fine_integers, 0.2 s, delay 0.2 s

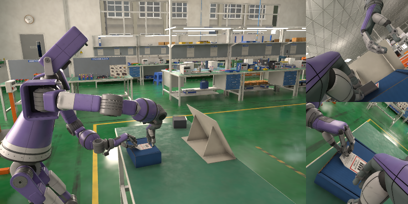R 560 -159 151, 0 -11 -99, -1 99 -11, 31, tips 15 24 124, 21 70 125, 4 70 125, -13 70 122. L 493 -35 97, 82 1 -57, -57 -1 -82, 0, tips 15 -37 124, 21 -49 125, 4 -51 124, -13 -49 121. Base. Camera 192 -1287 691, 31 92 -24, 95 -33 -2
55965,-15914,15069,-209,31348,-1653,3091,1470,2406,12426,2095,6985,12539,397,7008,12535,-1293,7030,12192,49311,-3489,9706,-16580,16238,-8487,0,1505,-3723,12443,2073,-4927,12520,448,-5132,12444,-1250,-4865,12099,0,0,0

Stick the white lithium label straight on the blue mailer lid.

55971,-15918,15062,-209,31349,-1652,3063,1466,2413,12454,2093,7002,12542,399,7030,12578,-1295,7026,12196,49701,-3503,10197,-16582,16239,-8483,1034,1496,-3045,12449,2063,-5878,12642,447,-5902,12496,-1249,-5599,12094,10,13,2
